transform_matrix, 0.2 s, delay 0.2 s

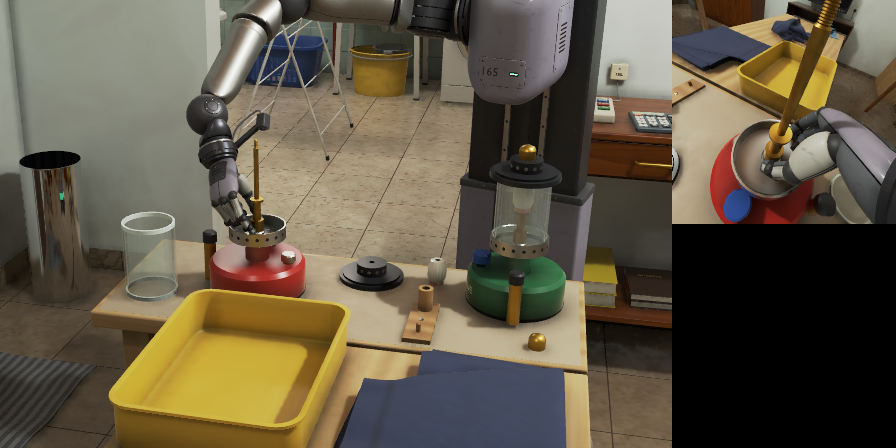R 529 -275 122, -24 47 -85, 96 26 -13, 18, tips 13 18 105, 13 60 105, 6 36 62, -9 34 55. Base. Camera 1799 522 720, -83 -42 -37, -46 89 2
matrix: -0.162 0.956 -0.245 0.529 0.842 0.263 0.471 -0.275 0.514 -0.130 -0.848 0.122; gripper: 0.018; thumb: 0.013 0.018 0.105; index: 0.013 0.060 0.105; middle: 0.006 0.036 0.062; ring: -0.009 0.034 0.055
base: 0.000 0.000 0.000

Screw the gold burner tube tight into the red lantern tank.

matrix: -0.472 0.783 -0.405 0.528 0.708 0.611 0.354 -0.273 0.525 -0.120 -0.843 0.123; thumb: 0.013 0.017 0.105; middle: 0.006 0.036 0.063
